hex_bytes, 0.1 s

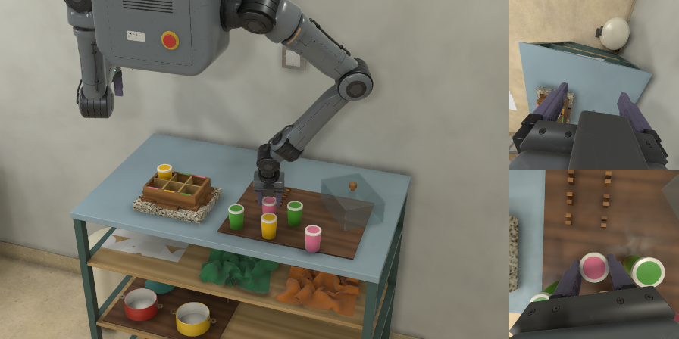R 47 1213 1911, 3 94 33, 100 0 -8, 48. L -502 1010 2267, 1 100 0, 29 -1 96, 94. Base. Camera 1288, 0 50 87, 100 0 0

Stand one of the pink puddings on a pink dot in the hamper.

8457E675A8098007E5824800800800800800800000800800800
